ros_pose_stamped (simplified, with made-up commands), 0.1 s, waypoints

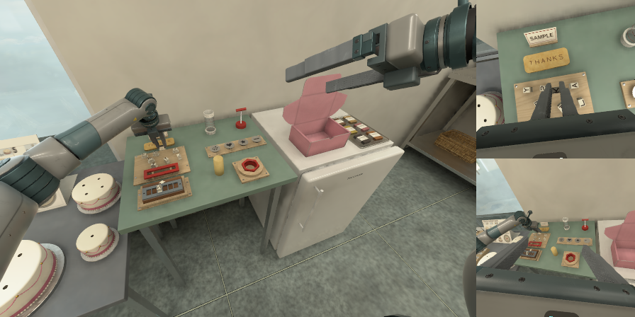R 496 -239 432, 73 47 -50, 32 -88 -36, 128. L 837 193 68, 39 5 -92, 14 -99 0, 18. Base. Camera 138 -16 576, 73 -13 -67, -18 -98 0
right_pose: {position: {x: 0.4959, y: -0.2391, z: 0.4322}, orientation: {x: -0.863, y: -0.064, z: -0.441, w: 0.238}}
right_gripper: {position: 0.1280}
left_pose: {position: {x: 0.8373, y: 0.1934, z: 0.0680}, orientation: {x: -0.977, y: -0.070, z: -0.200, w: 0.013}}
left_gripper: {position: 0.0182}
base: {forward: 0.0000, left: 0.0000, turn_left: 0.000}

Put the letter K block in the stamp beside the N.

right_pose: {position: {x: 0.4960, y: -0.2386, z: 0.4322}, orientation: {x: -0.863, y: -0.064, z: -0.441, w: 0.238}}
left_pose: {position: {x: 0.8090, y: 0.1950, z: 0.0855}, orientation: {x: -0.966, y: -0.166, z: -0.197, w: 0.033}}
left_gripper: {position: 0.0145}
base: {forward: -0.0006, left: 0.0000, turn_left: 0.000}
